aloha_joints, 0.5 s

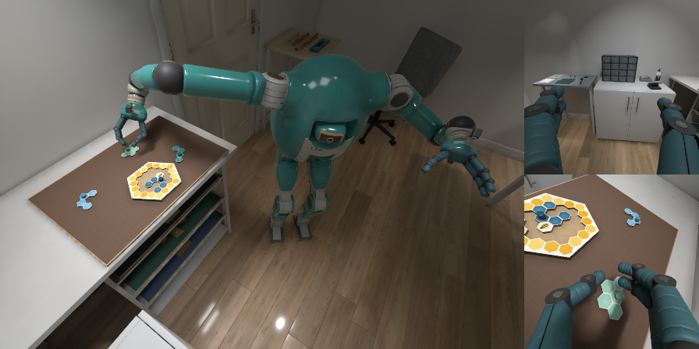R joints 122 98 113 84 -78 -96 -69, 76 -764 936, 69 -25 -68, -6 -96 29, 17, tips 0 -18 145, 12 17 146, -12 16 146. L joints 21 56 22 143 -118 46 -75, 470 217 1111, 82 -57 -7, -57 -82 -3, 126, tips 0 75 145, 12 -74 147, -12 -74 147. Torso joints 425. Base. Camera 828 -376 1596, -64 11 -76, 11 99 5
[0.374, 0.985, 0.384, 2.502, -2.065, 0.800, -1.317, 1.00, 0.000, 0.075, 0.145, 0.012, -0.074, 0.147, -0.012, -0.074, 0.147, 2.127, 1.713, 1.976, 1.472, -1.356, -1.669, -1.200, 0.14, 0.000, -0.018, 0.145, 0.012, 0.017, 0.146, -0.012, 0.016, 0.146, 0.425, 0.000, 0.000, 0.000]

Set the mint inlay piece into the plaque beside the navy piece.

[0.375, 0.985, 0.384, 2.503, -2.066, 0.800, -1.316, 1.00, 0.000, 0.075, 0.145, 0.012, -0.074, 0.147, -0.012, -0.074, 0.147, 2.162, 1.795, 2.020, 1.485, -1.242, -1.569, -1.149, 0.14, 0.000, -0.018, 0.145, 0.012, 0.017, 0.147, -0.012, 0.016, 0.147, 0.425, 0.000, 0.000, 0.000]
